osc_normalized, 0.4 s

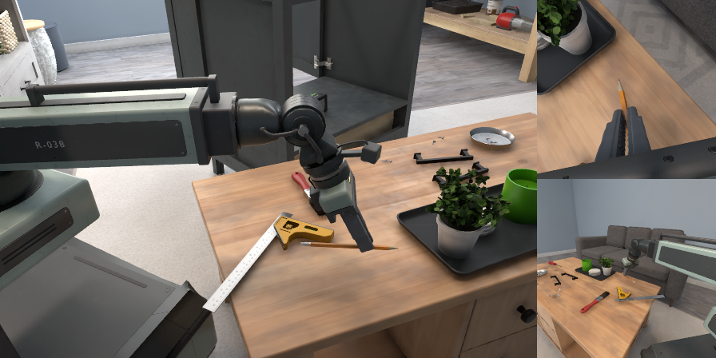R 310 -585 496, 15 -40 -90, -94 -35 1, 7. Camera -276 -731 994, 74 42 -52, 47 -88 -5

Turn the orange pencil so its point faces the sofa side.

[0.068, -0.013, 0.010, 0.000, -0.002, -0.429, 1.00]
